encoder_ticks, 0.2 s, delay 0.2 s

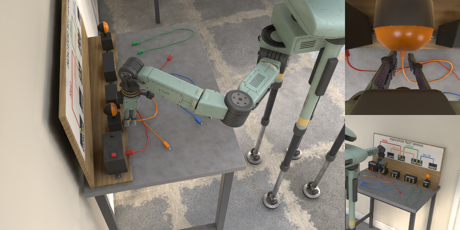R joints -54 98 79 86 88 94 147, 816 102 898, 16 0 -99, 1 -100 0, 28. Torso joints 587. Base. Camera 763 974 1963, -8 -62 -78, -98 17 -3
1437,3163,2944,3022,3047,3119,3719,28,587,0,0,2048

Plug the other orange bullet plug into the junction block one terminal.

1412,3198,2932,3040,3030,3157,3512,28,588,0,0,2048
